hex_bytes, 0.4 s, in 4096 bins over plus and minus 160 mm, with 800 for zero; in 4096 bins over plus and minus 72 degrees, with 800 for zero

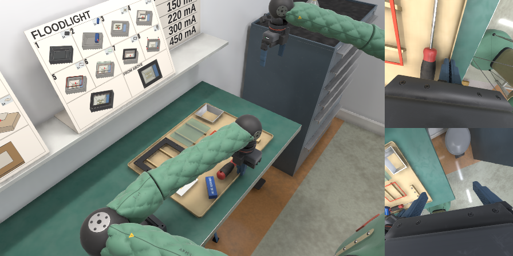R 314 628 1099, 0 100 0, 75 0 67, 110. L 159 843 685, 0 100 0, 77 1 -64, 3. Camera 863, -1 68 74, 100 2 0

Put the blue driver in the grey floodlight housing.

7FA8027FD8008008000008027FD7D8800800800DB5
